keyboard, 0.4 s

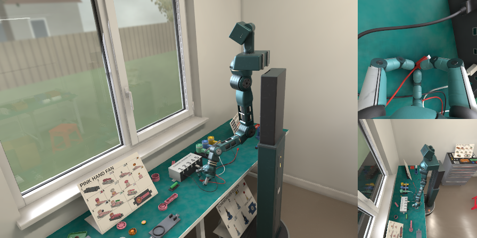R 64 1039 1445, -36 89 26, 16 -22 96, 15, tips 0 -16 136, 14 8 136, -14 8 136. Base. Camera 1803, -4 37 93, 100 10 0

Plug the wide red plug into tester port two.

> w1 i2 j3 x9 thumb 0 6 1 index -5 -2 1 middle 4 -2 0
